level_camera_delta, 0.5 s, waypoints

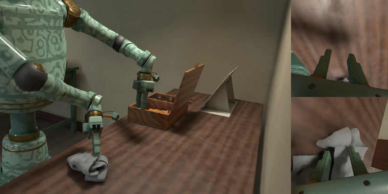R -149 458 821, 21 69 -69, 21 -73 -65, 35. L 1 360 1095, -6 99 -15, 54 -10 -84, 33. Base. Camera 516, 2 28 96, 100 -7 0

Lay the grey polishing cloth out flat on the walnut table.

R501501495500500500500 L500500500 B500500500
